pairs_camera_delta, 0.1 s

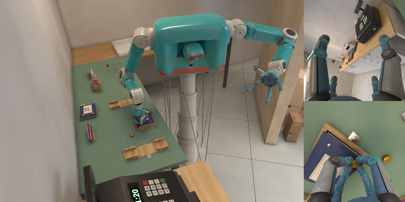R -71 136 1417, 8 82 57, -97 19 -13, 15, tips 0 -13 121, 13 0 121, 0 15 122, -15 0 122. L 539 -58 1065, -60 58 -54, -68 -1 74, 126, tips 0 73 123, 73 0 123, 0 -73 123, -73 0 123. Base. Camera 964, -8 -81 -57

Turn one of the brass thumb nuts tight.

R: position x=+2 y=+0 z=+2 rotation rx=+2.5 ry=+24.4 rz=+17.3 grip=-14 thumb thumb_x=+0 thumb_y=+14 thumb_z=-8 index index_x=-19 index_y=+0 index_z=-12 middle middle_x=+0 middle_y=-21 middle_z=-12 ring ring_x=+21 ring_y=+0 ring_z=-12 | L: position x=+0 y=+0 z=+0 | base forward=+0 left=+0 turn_left=+0.0
